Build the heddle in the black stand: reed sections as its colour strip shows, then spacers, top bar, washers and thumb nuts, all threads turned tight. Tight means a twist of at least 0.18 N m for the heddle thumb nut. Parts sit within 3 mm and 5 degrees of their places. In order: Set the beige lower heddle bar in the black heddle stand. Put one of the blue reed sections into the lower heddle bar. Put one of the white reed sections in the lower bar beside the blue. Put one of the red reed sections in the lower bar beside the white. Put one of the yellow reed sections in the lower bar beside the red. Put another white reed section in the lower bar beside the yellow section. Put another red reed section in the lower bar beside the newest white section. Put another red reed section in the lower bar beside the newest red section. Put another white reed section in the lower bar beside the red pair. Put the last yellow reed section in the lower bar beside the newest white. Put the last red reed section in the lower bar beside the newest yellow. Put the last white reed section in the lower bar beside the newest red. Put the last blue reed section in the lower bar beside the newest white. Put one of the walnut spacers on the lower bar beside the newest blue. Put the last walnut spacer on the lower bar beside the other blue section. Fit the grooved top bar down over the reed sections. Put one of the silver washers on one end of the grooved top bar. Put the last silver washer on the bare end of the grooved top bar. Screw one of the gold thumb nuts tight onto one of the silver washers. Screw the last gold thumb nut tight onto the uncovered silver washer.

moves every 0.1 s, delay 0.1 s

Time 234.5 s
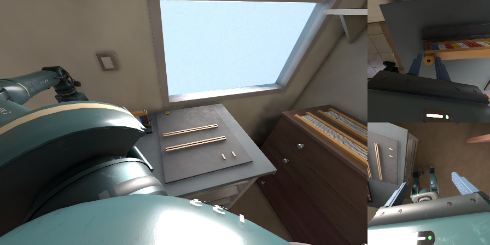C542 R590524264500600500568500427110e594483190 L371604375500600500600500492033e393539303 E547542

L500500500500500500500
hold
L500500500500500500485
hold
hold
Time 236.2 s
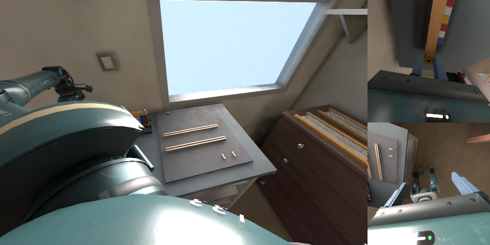C542 R590524264500600500568500427110e594483189 L371604375500600500495500400025e393540303 E547542

L500500500499555500500
L500500500499555500500
L500500500499556500500e500502500
L500500500500555500500
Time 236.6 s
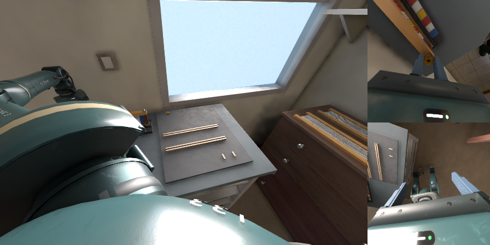C542 R590524264500600500568500427110e594483190 L371603375501600500424501436025e393541303 E547542

L500500500500555500500
L500500500500556501500e499500500
L500500500499556501500
L500500500499556501500e499501500
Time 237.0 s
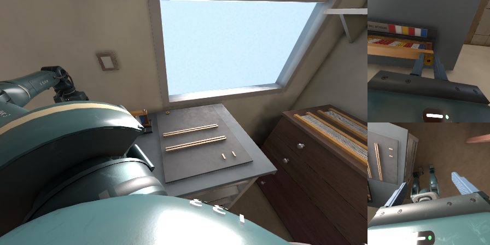C542 R590523264500600500568500427110e594483190 L371603375500600500401500512025e393541303 E547542

L501500500500555500500
L501500500500555500500
Re501500500 L500500500500555500500e500503500
L501500500499556499500
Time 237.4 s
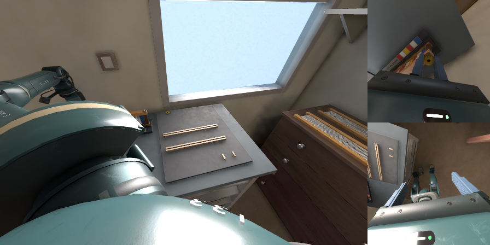C542 R590523264500600500568500427110e594483190 L371603374500600500440499580024e393541303 E547542

L501500500499555499500
L501500500499555499500e501502502
L501500500499555499500
L501500500499556499500
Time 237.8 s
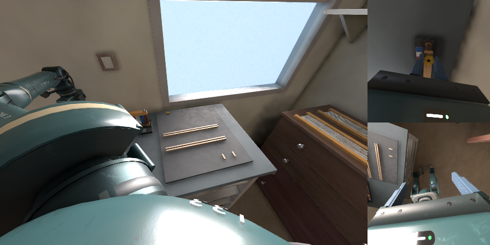C542 R590524264500600500568500427110e594483190 L371604375500600500517500599024e393542303 E547542

L501500500499555500500e501501499
L501500499499553500500
L501500499499544500500
L500500499499533500510
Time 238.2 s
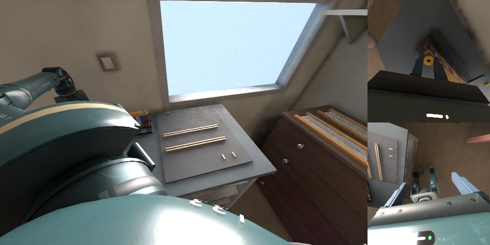C542 R590524264500600500568500427110e594483189 L371604375500600501579499561024e393543302 E547542

L500500500499518500509
hold
hold
L500500500500498501500
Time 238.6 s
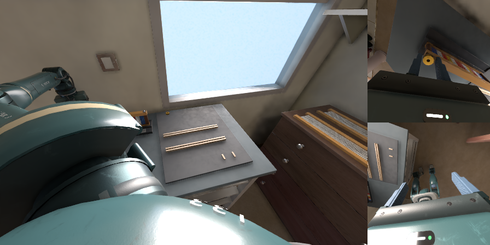C542 R590524264500600500568500427110e594483189 L371604375500600500588500547033e393542303 E547542

L500500500500488501500e500503498
L500500500500476500500
L500500500500462500500
L500500500500451500500
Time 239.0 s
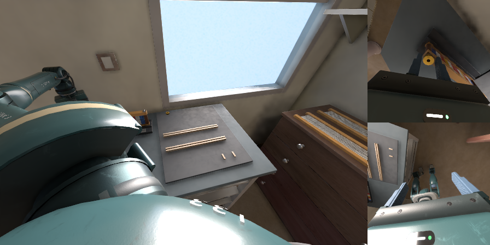C542 R590524264500600500568500427110e594483189 L371604375500600500567500574033e393542303 E547542

L500500500501446500500e500501498
L500500500501445501500
L500500500500444500500
L500500500500444500500e500500502
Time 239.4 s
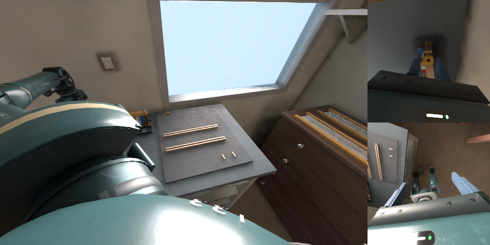C542 R590524264500600500568500427110e594483190 L371604375500600500493500600033e393542303 E547542

L500500500500444501500
L500500500501444501500
L500500500501445500500e499500498
L500500499500444500500
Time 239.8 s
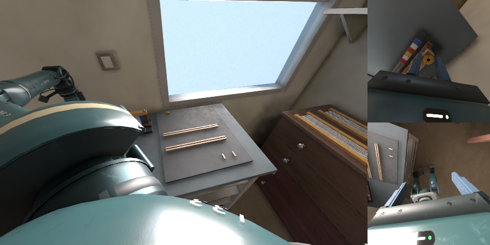C542 R590523264500600500568500427110e594483190 L371603375500600500422500563033e393541303 E547542

L500500500500444500500e500501500
L500500500500444501500
L500500500501444501500
L500500500501445500500e499500499
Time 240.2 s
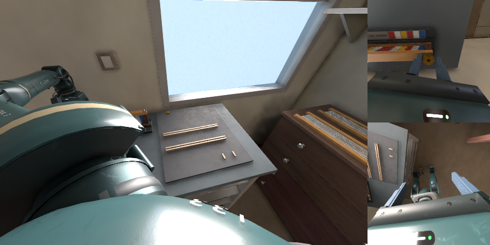C542 R590523264500600500568500427110e594483190 L371603374500600500401500486033e393540303 E547542

L500500500501444500500
L499500500500445500500e499501501
L500500500500445500500
L500500501500445501500
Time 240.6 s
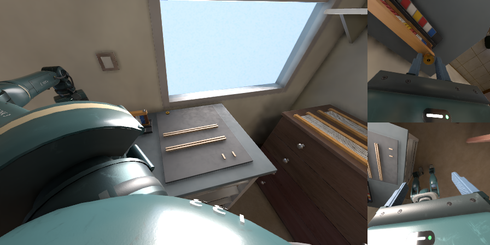C542 R590524264500600500568500427110e594483190 L371604374500600500443501418033e393541303 E547542

L500500500500444501500e500498501
L500500500500443500500
L500500500501444500500e499502499
L500500500500445501500
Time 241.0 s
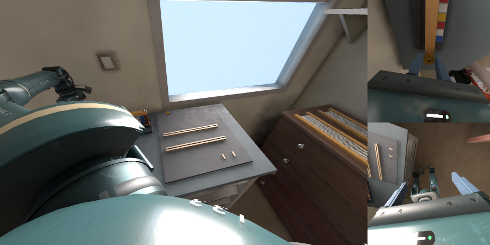C542 R590524264500600500568500427110e594483190 L371604375500600500522500402033e393540303 E547542

L500500500500444500500
L500500500501445500500
L500500500501445500500e499501499
L500500500500446500500
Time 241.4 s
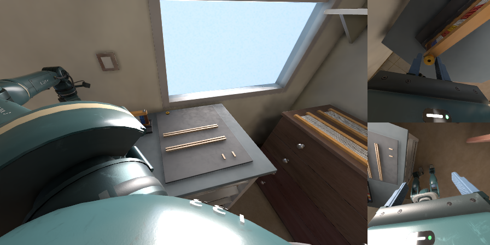C542 R590524264500600500568500427110e594483190 L371604375500600500586500449033e393540303 E547542

L500500500500455500500
L500500500500468501500
L500500500500483500500
L500500500500494500500
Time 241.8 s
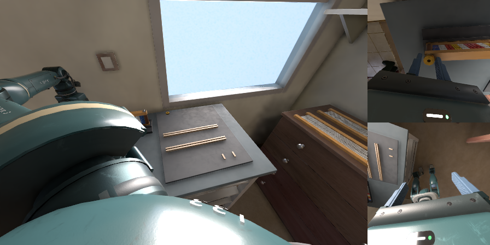C542 R590524264500600500568500427110e594483190 L371604375500600500600500496033e393539303 E547542

hold
hold
L500500500500501500485
hold
hold
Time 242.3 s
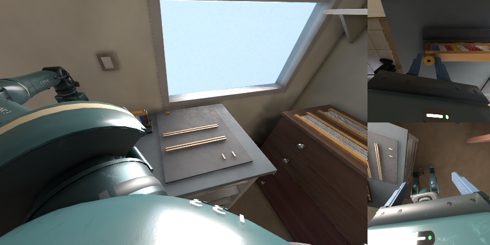C542 R590524264500600500568500427110e594483190 L371604375500600500600500497028e393539303 E547542

hold
L500500500500502500500
L500500500500511500494
L500500500500523500500e499504499
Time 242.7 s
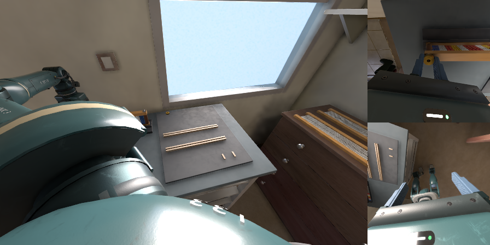C542 R590524264500600500568500427110e594483190 L371604375500600500600500494024e393539303 E547542

L500500500500537499500
L500500500499549499500
L500500499499554500500e500501499
L500500499499555499500
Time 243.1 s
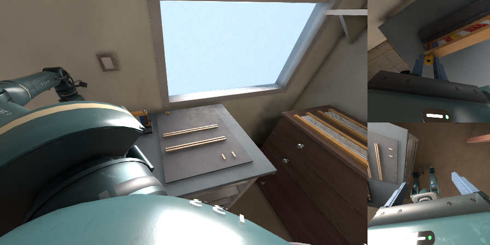C542 R590524264500600500568500427110e594483189 L371604375500600500579500439024e393540303 E547542

L500500499499555499500
L500500500499555500500e500503500
L501500500500555500500
L500500500499555499500
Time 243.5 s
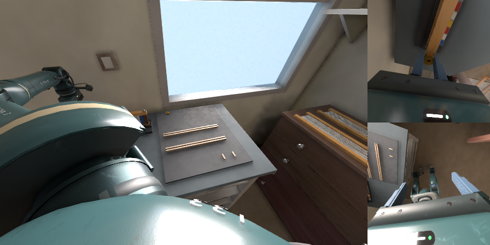C542 R590523264500600500568500427110e594483190 L371603375500600500510500401024e393540303 E547542

L500500500499555500500e500501500
L500500500499555500500
L501500500499556500500
L501500500499556500500e500501500
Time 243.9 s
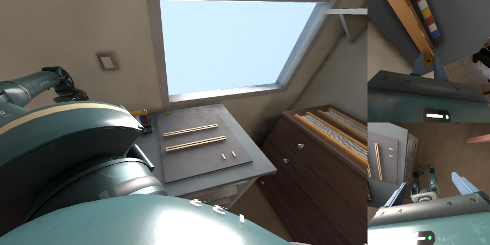C542 R590524264500600500568500427110e594483190 L371604375500600500434500425024e393541303 E547542

L501500500499555500500
L500500499499555500500e499502500
L500500499499555500500
L500500500499556501500
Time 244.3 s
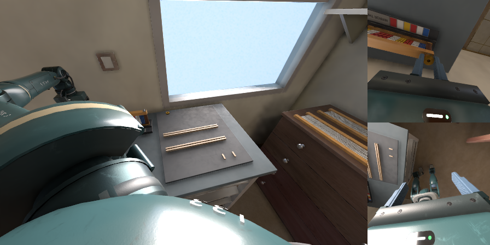C542 R590523264500600500568500427110e594483190 L371604375501600501400501495024e393541303 E547542

L500500500499556501500e500501500
L500500500500554501500
L500500500500555500500
Re500499500 L500500500499556500500e500502501
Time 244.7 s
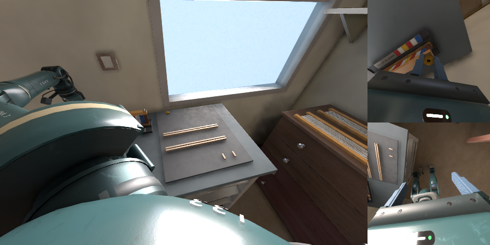C542 R590523264500600500568500427110e594483190 L371603374501600501428500569024e393541303 E547542

L500500500499556501500
L501500500500556500500
L501500500500555500500e500502501
L501500500499555500500
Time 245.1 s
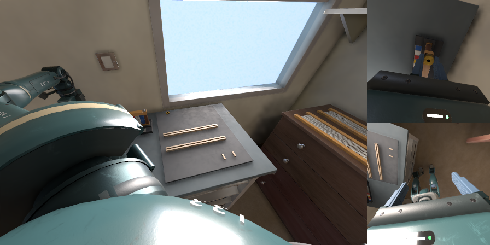C542 R590523264500600500568500427110e594483190 L371603374500600500502500600024e393542302 E547542

L501500500499554500500
L501500500499554500500
L500500500499544500500e501503502
L500500500499532500510
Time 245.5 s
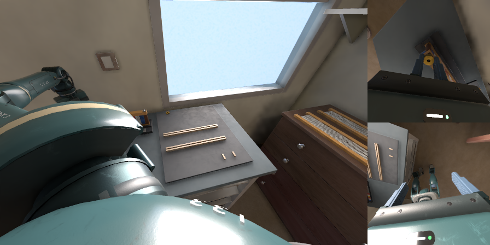C542 R590523264500600500568500427110e594483190 L371604375500600501572499569024e393542303 E547542

L500500500499517500500
hold
hold
L500500500500498500500
